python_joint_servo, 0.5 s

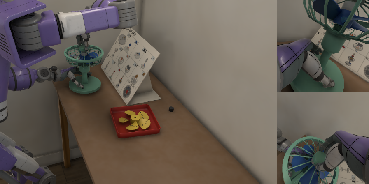R joints 121 27 -109 103 92 -36 0, 463 58 233, 2 0 -100, 25 97 1, 37, tips 15 18 125, 24 70 125, 6 70 125, -10 42 57. L joints 6 0 -9 100 37 -12 21, 461 51 41, 51 -71 -49, -86 -48 -19, 96, tips 18 6 123, 21 -106 124, 4 -106 125, -12 -107 122. Torso joints 452. Base. Camera -382 -994 822, 66 53 -53, 66 -75 7
right.servo_j([2.117, 0.463, -1.899, 1.804, 1.607, -0.630, -0.001])
right.gripper.move(0.037)
right.move_thumb(0.015, 0.018, 0.125)
right.move_index(0.024, 0.070, 0.125)
right.move_middle(0.006, 0.070, 0.125)
right.move_ring(-0.010, 0.042, 0.057)
left.servo_j([0.113, 0.008, -0.155, 1.737, 0.651, -0.202, 0.367])
left.gripper.move(0.096)
left.move_thumb(0.018, 0.006, 0.123)
left.move_index(0.021, -0.106, 0.124)
left.move_middle(0.004, -0.106, 0.125)
left.move_ring(-0.012, -0.107, 0.122)
torso.move(0.452)
base.move(0.000, 0.000, 0.000)

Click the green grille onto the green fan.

right.servo_j([2.118, 0.463, -1.897, 1.802, 1.612, -0.632, -0.005])
right.gripper.move(0.040)
right.move_thumb(0.015, 0.015, 0.125)
right.move_index(0.024, 0.071, 0.126)
right.move_middle(0.006, 0.072, 0.126)
right.move_ring(-0.010, 0.041, 0.059)
left.servo_j([0.115, 0.013, -0.160, 1.725, 0.653, -0.197, 0.365])
left.move_thumb(0.010, 0.007, 0.123)
left.move_ring(-0.015, -0.104, 0.122)
